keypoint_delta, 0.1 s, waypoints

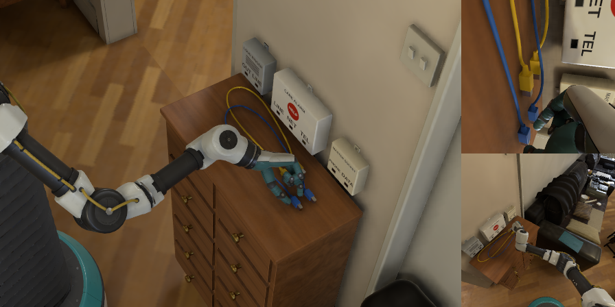R 179 1484 1025, 47 63 -61, 79 0 61, 12, tips 15 28 124, 15 66 125, 6 44 74, -10 40 66, -22 39 60. Base. Camera 1511, 2 79 61, 100 -2 0

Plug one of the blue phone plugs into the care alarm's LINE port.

R503513497504500503496500498t500500500i500500501m500500500r500500500l500500500 B500500501
